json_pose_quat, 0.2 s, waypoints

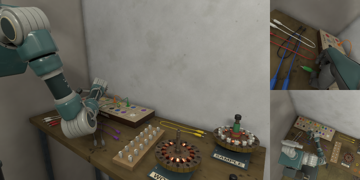R 448 12 35, -4 10 -99, 50 87 7, 12, tips 17 28 106, 17 66 108, 6 43 74, -10 40 66, -21 39 60. Base. Camera -244 -690 439, 84 47 -28, 48 -88 -3
{"arm": {"position": [0.448, 0.012, 0.035], "rotation": [0.034, -0.255, -0.965, -0.045], "gripper": 0.012, "thumb": [0.017, 0.028, 0.106], "index": [0.017, 0.066, 0.108], "middle": [0.006, 0.043, 0.074], "ring": [-0.010, 0.040, 0.066], "little": [-0.021, 0.039, 0.060]}, "base": [0.000, 0.000, 0.000]}

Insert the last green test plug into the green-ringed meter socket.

{"arm": {"position": [0.434, 0.019, 0.029], "rotation": [0.034, -0.272, -0.962, -0.015], "gripper": 0.013, "middle": [0.006, 0.044, 0.074], "ring": [-0.010, 0.041, 0.065], "little": [-0.021, 0.039, 0.059]}, "base": [-0.001, 0.000, -0.001]}
